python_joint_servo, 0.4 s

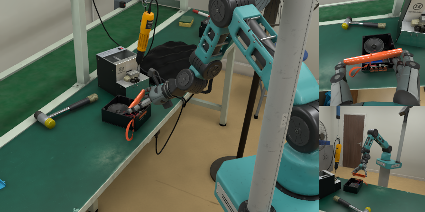R joints -13 57 109 -31 -31 55, 581 272 853, 57 58 -58, 70 -71 -3, 103, tips 0 -65 121, 19 67 121, 0 53 124, -19 56 125. Camera -690 643 1657, 80 -28 -53, -31 -95 3
arm.servo_j([-0.227, 0.987, 1.904, -0.539, -0.545, 0.952])
arm.gripper.move(0.103)
arm.move_thumb(0.000, -0.065, 0.121)
arm.move_index(0.019, 0.067, 0.121)
arm.move_middle(0.000, 0.053, 0.124)
arm.move_ring(-0.019, 0.056, 0.125)

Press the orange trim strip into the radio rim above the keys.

arm.servo_j([-0.172, 1.041, 1.886, -0.596, -0.560, 0.979])
arm.gripper.move(0.088)
arm.move_thumb(0.000, -0.057, 0.124)
arm.move_index(0.019, 0.054, 0.126)
arm.move_middle(0.000, 0.052, 0.124)
arm.move_ring(-0.019, 0.055, 0.125)
